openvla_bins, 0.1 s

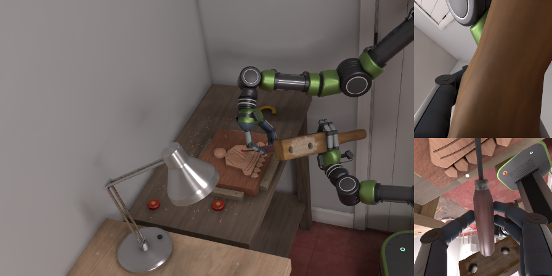R 197 34 1732, 49 86 15, 74 -50 44, 22, tips 0 -18 144, 12 21 146, -12 21 146. L 375 -47 1693, -16 -98 10, -34 16 93, 0, tips 0 1 142, 12 -2 144, -12 -8 142. Base. Camera 1275, -16 -76 -63

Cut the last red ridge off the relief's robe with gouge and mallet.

128 128 128 128 128 128 14 128 128 128 128 128 128 128 128 128 123 129 134 130 146 128 0 128 128 128 128 128 128 128 128 128 128 128 128
